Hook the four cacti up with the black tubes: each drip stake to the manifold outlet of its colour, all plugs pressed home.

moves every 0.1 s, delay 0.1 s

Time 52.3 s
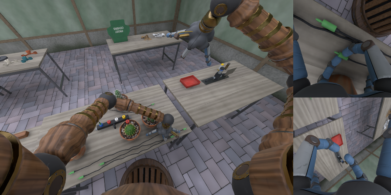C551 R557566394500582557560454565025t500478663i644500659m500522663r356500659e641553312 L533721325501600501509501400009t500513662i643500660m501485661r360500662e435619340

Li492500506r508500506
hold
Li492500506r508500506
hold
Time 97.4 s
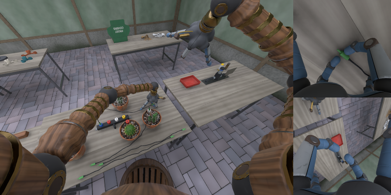C551 R557566394500582557560454565025t500478663i644500659m500522663r356500659e641553311 L514721406501600501549500413017t500518663i645500658m500481663r354501658e438611344

Lt500495500m500505500
Lm500504500
Lt500498499i499500501m500504498r501499500
Lt500495496i493500506m500509494r504499504
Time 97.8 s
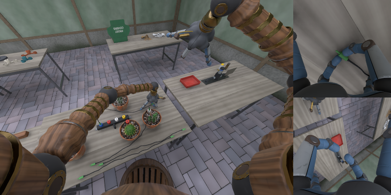C551 R557566394500582557560454565025t500478663i644500659m500522663r356500659e641553311 L514721406500600501549500413010t500515663i645500658m500485663r355500658e438611344

Lt500492494m500512491r508500507
Li492500506r511500509
Li492500506r510500508
Li492500506
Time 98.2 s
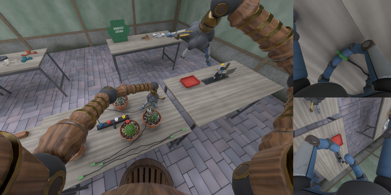C551 R557566394500582557560454565025t500478663i644500659m500522663r356500659e641553311 L513721406500600500549500413008t500514662i638500664m500486662r356501659e438610344

Li492500506
Li492500505r508499506
L499499499i492500505
L499497499i492500505
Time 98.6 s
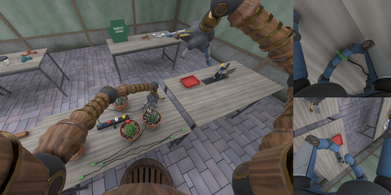C551 R557566394500582557560454565025t500478663i644500659m500522663r356500659e641553312 L514720406500600501549500413008t500514662i634500667m500486662r357500660e438610344

L499490499i492500505r508500506
L499481498i492500505r508500506
L498468498i492500505r508500506e490484506
L497453498i491500505r508500505e486476509
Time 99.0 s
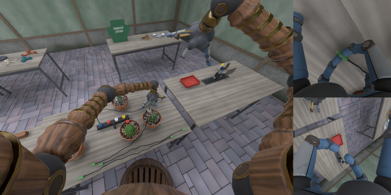C551 R557566393500582557560454565025t500478663i644500659m500522663r356500659e641553311 L513713405501600501549501413008t500514662i625500673m500486662r366500667e433607345

L495441497501500500500r508500505e481472510
L494436495502499499500r508500505e477470509
L489437493504498499500i497500501r508500505e470471505
L482439490506498498500i497500501r509500505e463473502
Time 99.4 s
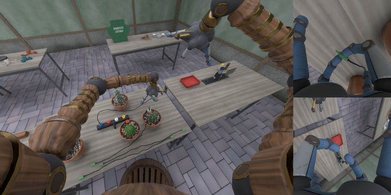C551 R557566393500582557560454565025t500478663i644500659m500522663r356500659e641553311 L511687404502600506550504414008t500514662i618500676m500486662r376500673e420594349

L475445486509499497500e454476497
L468454483512499496500e447480491
L461462480514498496500e441485484
L454468477516498496500e438489477
